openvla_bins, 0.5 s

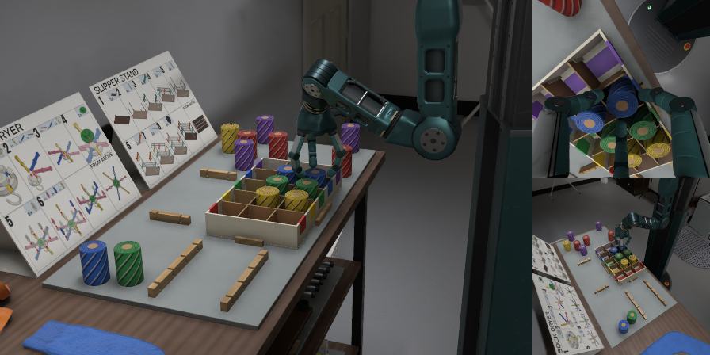R 113 -22 1677, 2 92 39, 8 39 -92, 59, tips 0 -38 152, 33 19 152, -32 19 153. Base. Camera 729, -2 -92 -39

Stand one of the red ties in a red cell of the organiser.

156 77 173 127 128 127 102 128 128 128 128 128 128 128 128 128 128 128 128
